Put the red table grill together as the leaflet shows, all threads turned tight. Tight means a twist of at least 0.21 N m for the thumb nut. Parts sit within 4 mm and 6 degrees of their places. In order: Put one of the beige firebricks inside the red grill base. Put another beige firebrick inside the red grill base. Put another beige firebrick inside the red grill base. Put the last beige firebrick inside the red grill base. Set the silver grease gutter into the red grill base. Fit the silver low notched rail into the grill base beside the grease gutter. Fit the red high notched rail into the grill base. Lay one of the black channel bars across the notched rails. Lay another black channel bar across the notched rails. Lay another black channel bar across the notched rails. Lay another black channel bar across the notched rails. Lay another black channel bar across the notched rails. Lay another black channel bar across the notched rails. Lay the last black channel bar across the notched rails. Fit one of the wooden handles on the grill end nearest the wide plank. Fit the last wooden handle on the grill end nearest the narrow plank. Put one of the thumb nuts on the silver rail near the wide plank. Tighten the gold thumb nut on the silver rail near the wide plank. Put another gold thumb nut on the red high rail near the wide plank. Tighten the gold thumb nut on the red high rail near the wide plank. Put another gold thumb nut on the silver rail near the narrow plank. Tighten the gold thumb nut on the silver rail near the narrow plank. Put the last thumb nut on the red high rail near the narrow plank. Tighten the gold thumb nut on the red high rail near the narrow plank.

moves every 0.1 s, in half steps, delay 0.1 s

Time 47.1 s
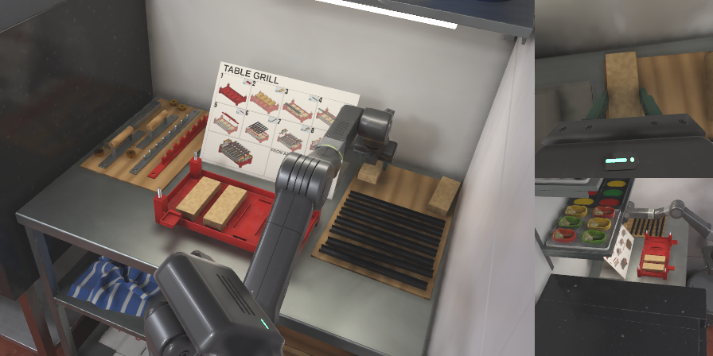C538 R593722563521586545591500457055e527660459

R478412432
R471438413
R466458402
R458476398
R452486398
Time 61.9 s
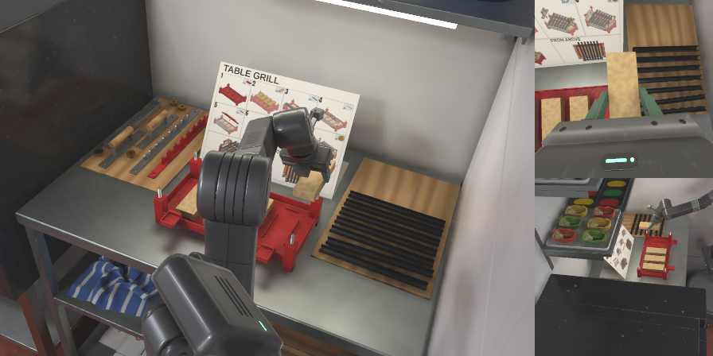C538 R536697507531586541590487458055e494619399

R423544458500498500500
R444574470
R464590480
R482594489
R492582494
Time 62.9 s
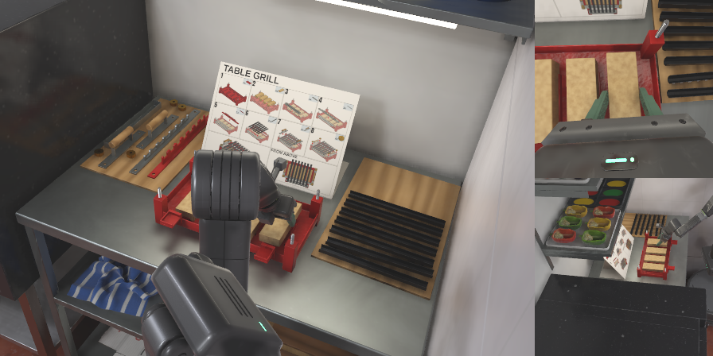C538 R523727500531586541590487459055e492621405

hold
hold
R499498498
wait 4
R502496499
R504498499
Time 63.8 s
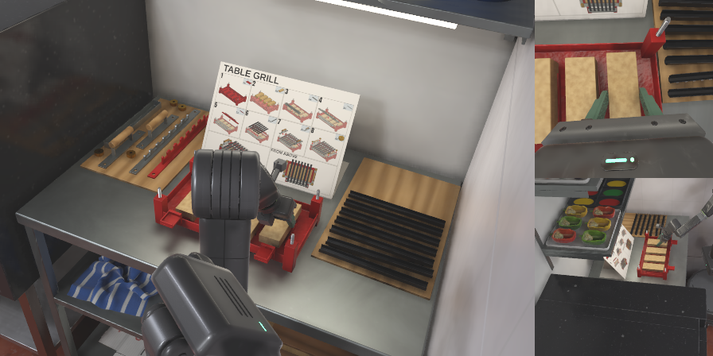C538 R522727500530586541590487459055e492621405

hold
hold
hold
R499496498503500501500
hold
R499498496503498501500
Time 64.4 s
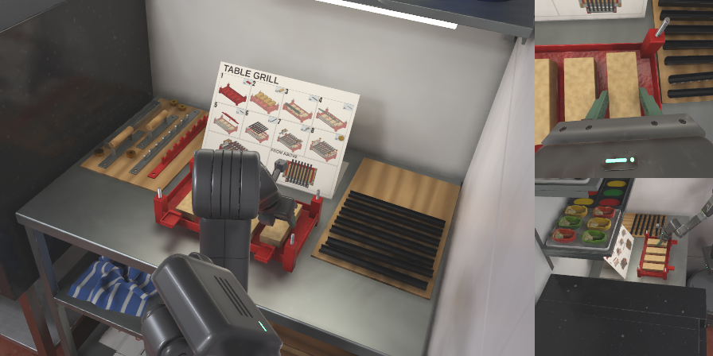C538 R523728500530586542591488459055e492621405

R499498496501498504500
hold
R499498498501500502500
R499504498
R499510498
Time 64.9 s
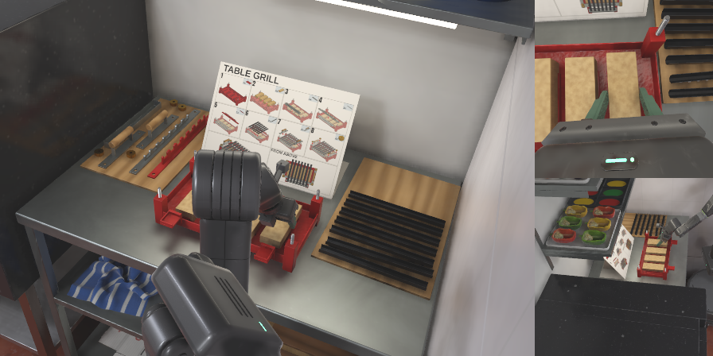C538 R523728499528586542591491460055e492621405

R499512498
R499510498
hold
hold
R502502499500500500511
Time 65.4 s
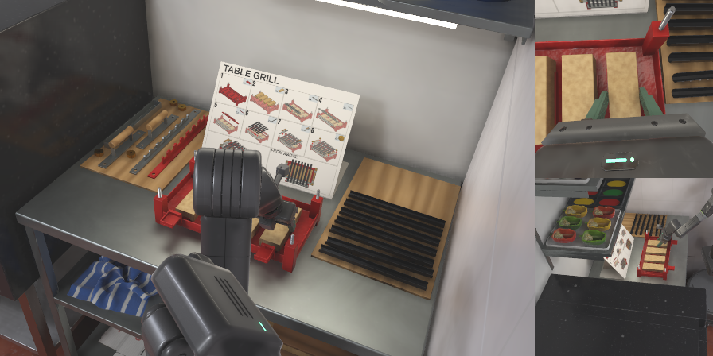C538 R523730499527586543591491460055e492621406

hold
hold
hold
hold
R499500498
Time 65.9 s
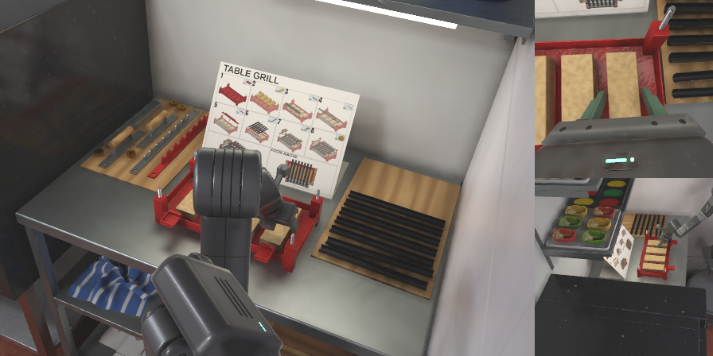C538 R523731499527586543591491460066e492621406

hold
hold
hold
R495484491
R491466484
R486452475
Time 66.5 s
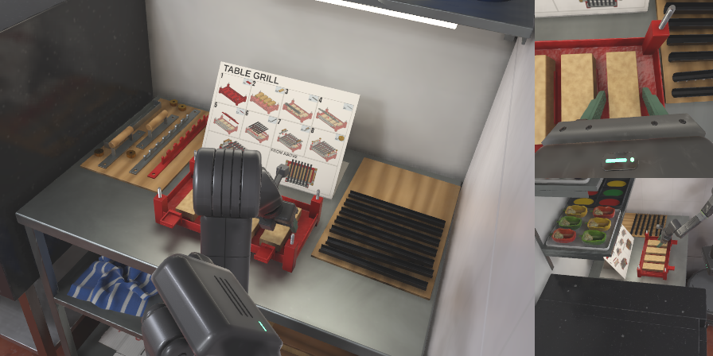C538 R522727498527586543591491460066e492620402

R482446472
R482448472
R486456477
R492474488
R497490497
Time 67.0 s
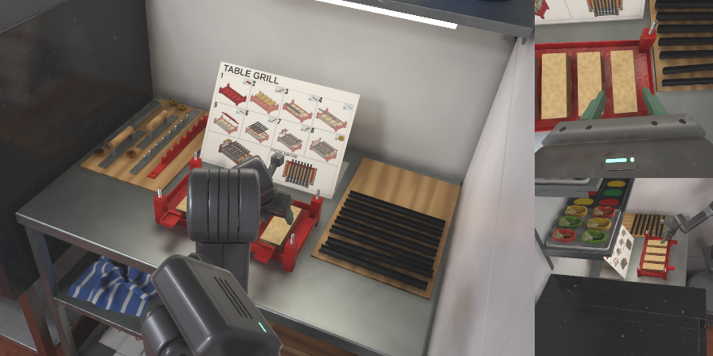C538 R518716492527586543591491460066e492618389

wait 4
R500500500
hold
R500500500
hold
hold
R500496500
R500486500e500488500
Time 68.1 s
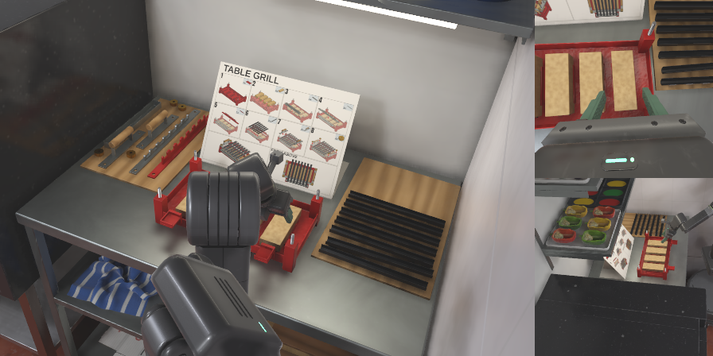C538 R518716492527586542591491460066e492618389

R500474500e500472500
R500462500e500460500
R499452498e501458496
R499446498e499458492
R500452500e501458496
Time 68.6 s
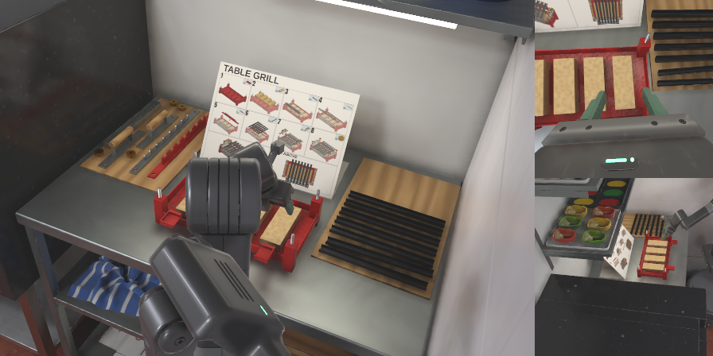C538 R518706492527586543591491460066e492609388

R502460499e500458500
R502462499e500458500
R499460498e500460500
R499460498e500460500
R500460500e500460500
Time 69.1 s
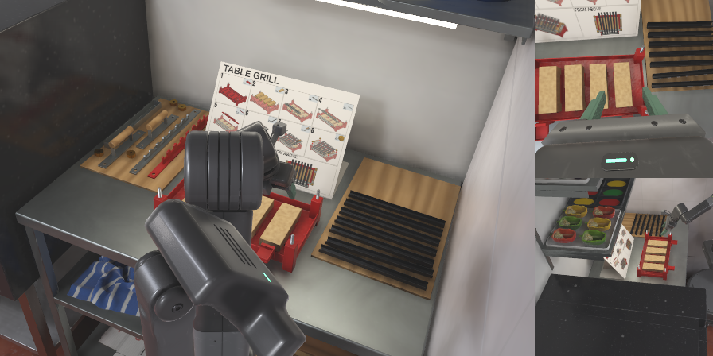C538 R518695492527586543591491460066e492598388

R500462500e501460502
R500460500e500460500
R499460498e500460500
R499462498e500460500
R500470500e499460504
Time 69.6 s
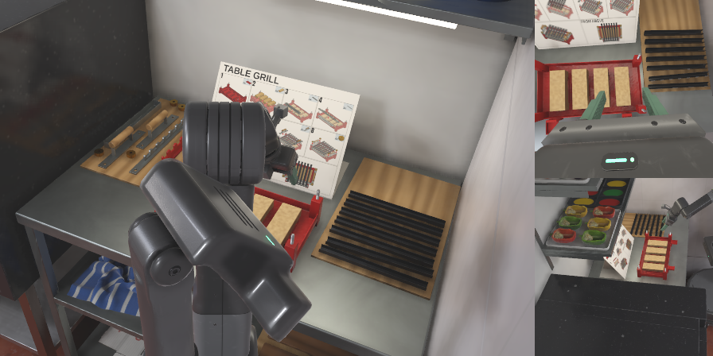C538 R518684492527586543591491460066e492587388

R500482500e501470508
hold
hold
hold
hold
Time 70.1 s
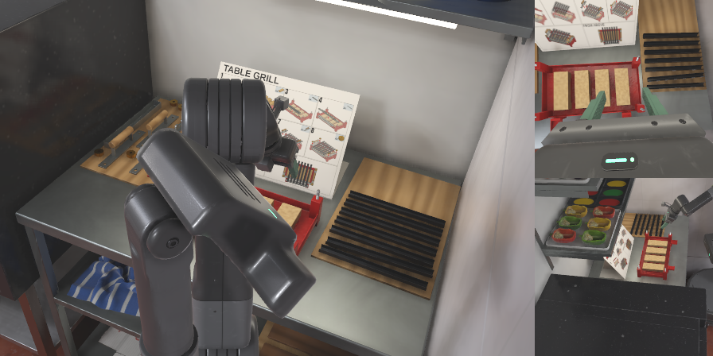C538 R518681492527586542591491460066e492583389

hold
B501502500
B504511500
R500498500 B508524500
B512538500
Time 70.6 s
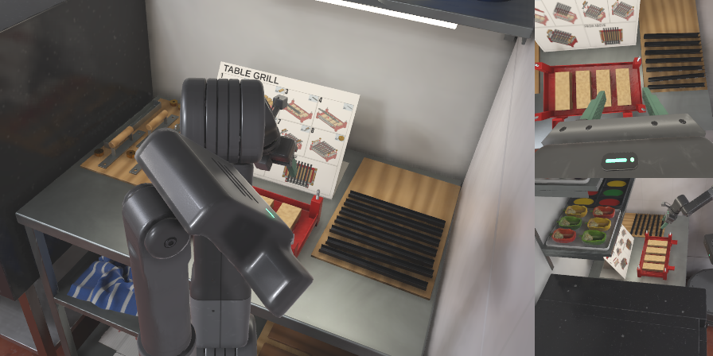C538 R515681494527586543591491460066e487583391

B515548500
B518554500
B519557500
B519557500
B517554500
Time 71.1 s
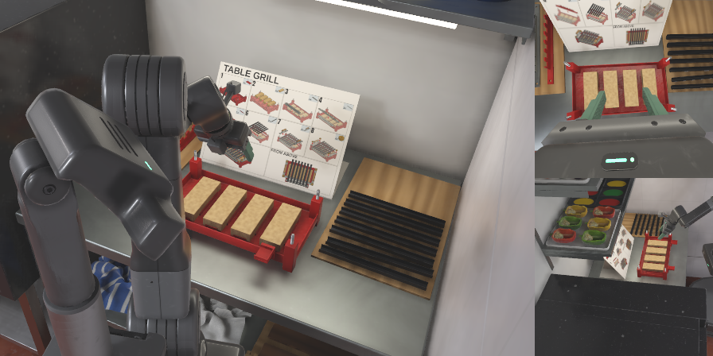C538 R487681508527586543591491460066e460583405

B515547500
B512537500
B508525500
B504511500
hold
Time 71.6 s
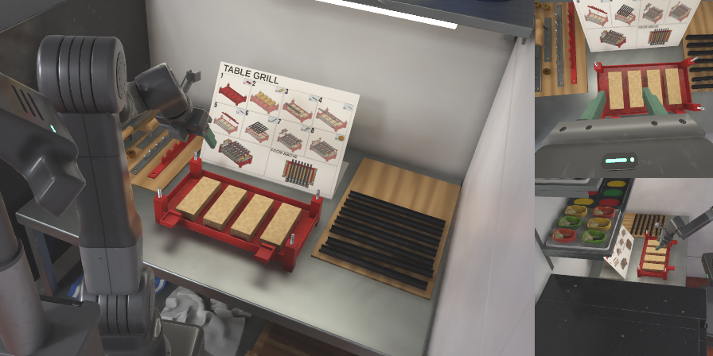C538 R470681517528586542591491460066e444583414

hold
hold
hold
hold
hold
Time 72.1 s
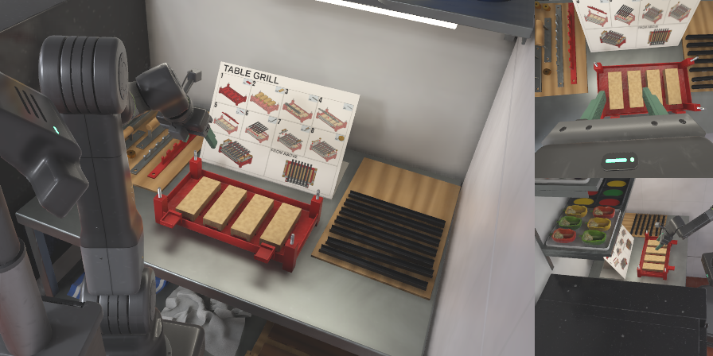C538 R471681516527586543591491460066e444583413

hold
R485506524501500504497
R468512549500500506492
R452520573499500509500
R445522583499498511486
R443524588500498513500
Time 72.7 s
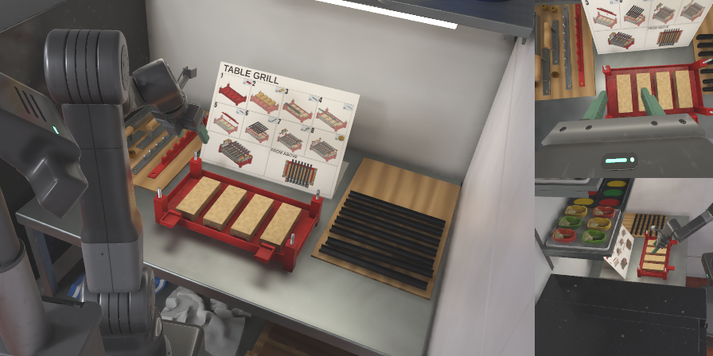C538 R463684528523588542591496460052e442585428

R443522588502500512496
R441522589502500512500
R442522586502498512500
R442524586500498513500
R442524586500500513500
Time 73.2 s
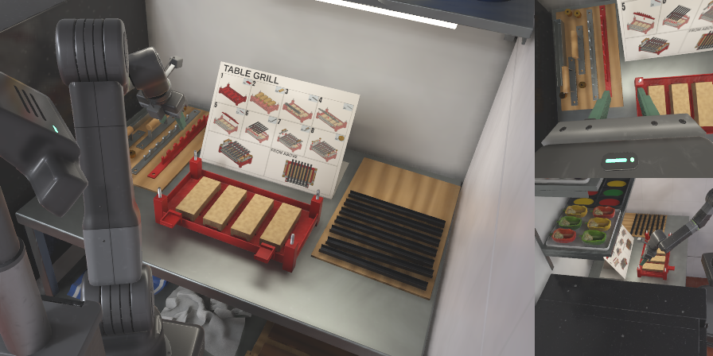C538 R447690552513590543592506461048e437593450

R443524588502500512500
R442522586502498512500
R444522586502498512500
R444524586500498513500
R444526586500498513500
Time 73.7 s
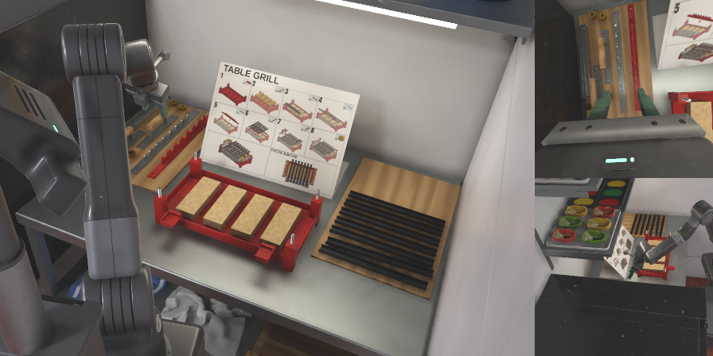C538 R432697577503591542591516461048e431606470

R444526586502500512500
R446528585502500512500
R447528583502500512500
R452530577501498510500
R461530566501498510500
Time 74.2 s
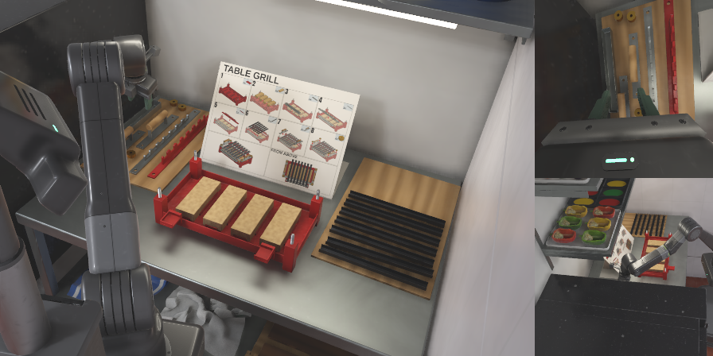C538 R417705600493590542589525461048e425625489

R476528542
R490520520501500504500
R496510508
R499506504
R501504502
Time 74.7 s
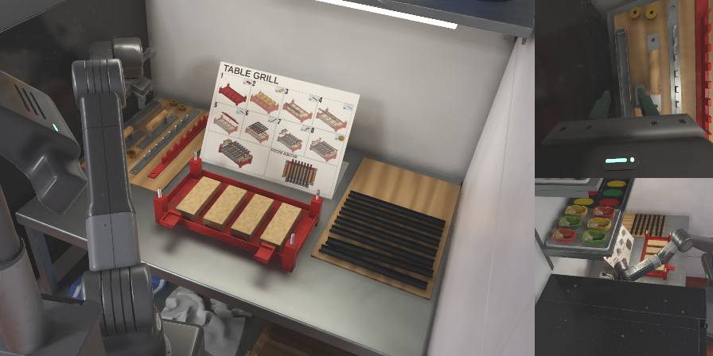C538 R411712609489590542588529462048e423634495

hold
hold
R503498497
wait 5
R503496495
hold
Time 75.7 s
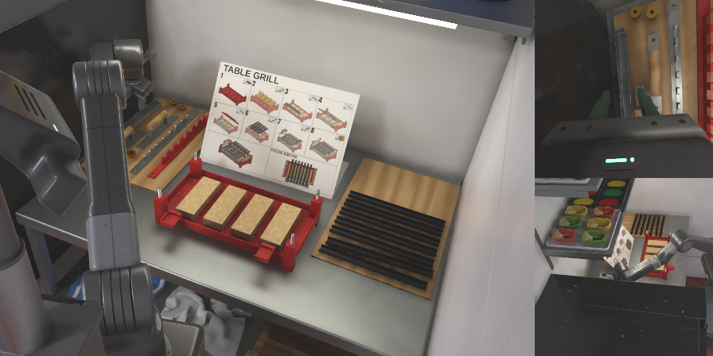C538 R411712609489590542588529462048e423633495

hold
R501498497
hold
R502502499
R499520509
R496544520
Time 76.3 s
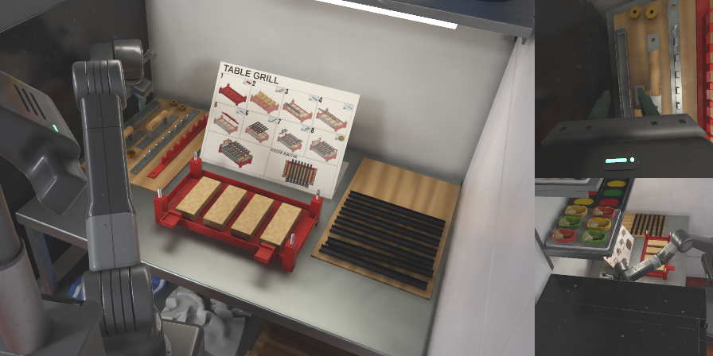C538 R411714610489590542588529462048e423635496

R493566530
R492576534
R494570532
R494554525
R496534514
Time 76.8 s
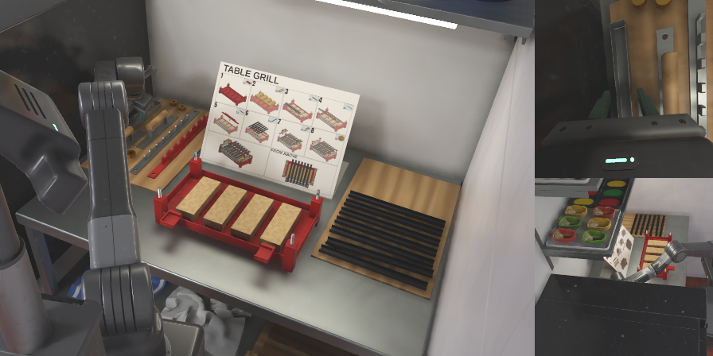C538 R409732618489590542588529462048e421653504

R498520507
R501510504
R501504502
hold
hold
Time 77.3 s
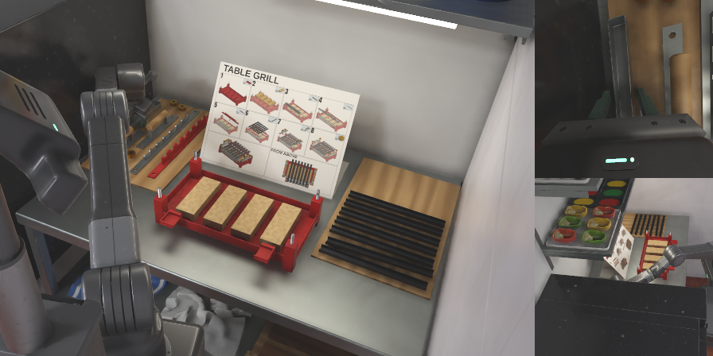C538 R409735620489590542588529462048e420657506

R501498497500500500460
R501498497500500500460
R501500497500500500460
hold
R502498499501500502462
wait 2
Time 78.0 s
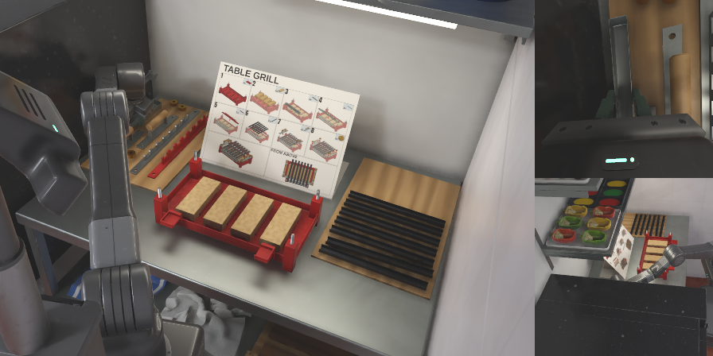C538 R409735620488590543588529462032e421657506

hold
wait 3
R501476497500500500500
R501442497499496498500
R503406491499488496500
R508390480498478494500
